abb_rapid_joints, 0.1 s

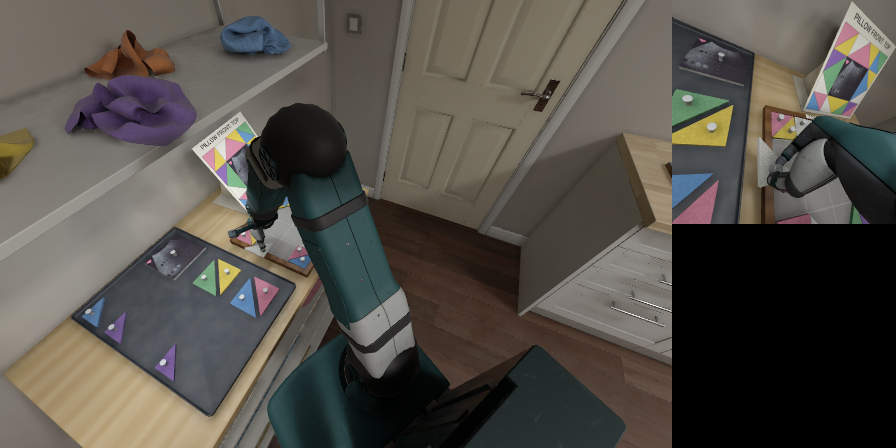R joints -3 27 120 9 11, 542 44 91, -21 10 -97, 97 -10 -22, 4, tips 15 32 125, 16 58 125, 7 43 70. Torso joints 641. Base. Camera 4 129 769, 54 -37 -76, -56 -83 0
MoveAbsJ [-2.7,26.7,119.7,8.9,10.9], vmax, fine, tool0;
g_MoveTo 3.8;
Set_thumb [15.5,31.9,124.5];
Set_index [15.8,58.1,125.4];
Set_middle [6.5,43.5,70.3];
Set_torso [641.0];
Set_base [0.0,0.0,0.0];

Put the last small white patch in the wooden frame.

MoveAbsJ [4.8,26.9,122.1,7.1,16.4], vmax, fine, tool0;
g_MoveTo 0.0;
Set_thumb [15.9,34.5,124.0];
Set_index [15.8,55.2,124.5];
Set_middle [6.4,43.3,70.8];
